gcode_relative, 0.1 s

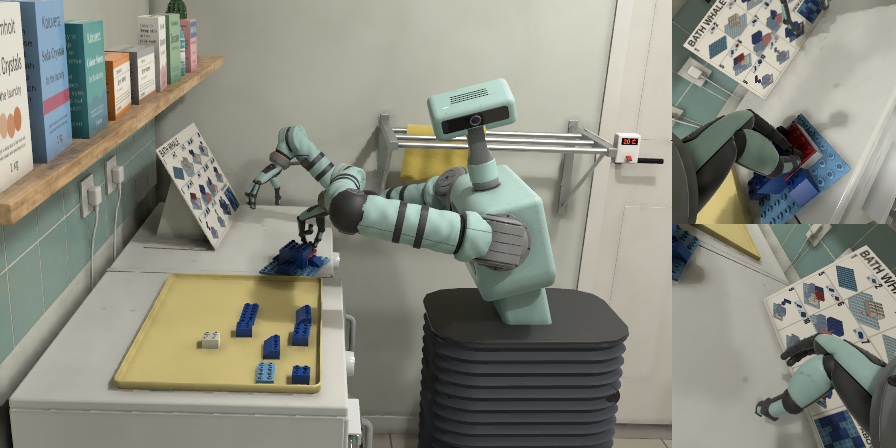R 639 -414 926, -1 0 -100, 86 51 -1, 64, tips 13 1 104, 18 78 105, 3 78 105. L 505 -135 905, 0 0 -100, -94 34 0, 4, tips 14 -28 104, 13 -51 105, 5 -38 53. Base. Camera 497 1695 1527, -3 -95 -30, -100 2 4

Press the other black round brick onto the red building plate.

T1 G91 G1 X0.0 Y0.0 Z0.0 A0.0 B0.0 C0.0 S64.3
T2 G91 G1 X-0.6 Y0.1 Z-0.6 A0.0 B0.0 C0.0 S0.0
